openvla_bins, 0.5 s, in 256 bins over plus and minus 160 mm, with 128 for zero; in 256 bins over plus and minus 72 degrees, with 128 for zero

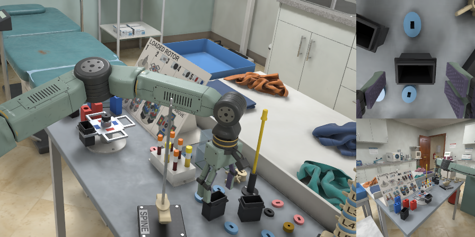R 106 191 1120, -8 87 48, -81 22 -54, 78. Base. Camera 788, 8 -87 -48

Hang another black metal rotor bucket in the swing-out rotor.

127 138 134 128 128 128 135 128 128 128
